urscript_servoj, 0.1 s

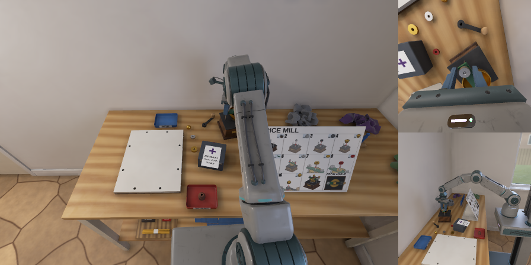R joints -4 56 -12 65 12 60 102, 715 -29 157, 0 1 -100, 93 -36 0, 37. Torso joints 592. Base. Head -3 49. Camera 2 146 801, 66 -3 -75, -5 -100 0
servoj([-0.0624, 0.9786, -0.2121, 1.1359, 0.2100, 1.0451, 1.7770])
rq_move(169)
set_torso([0.592])
set_base([0.000, 0.000, 0.0000])
set_head([-0.0505, 0.8493])

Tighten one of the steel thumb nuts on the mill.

servoj([-0.0036, 0.9739, -0.0992, 1.1307, 0.1017, 1.0427, 1.3075])
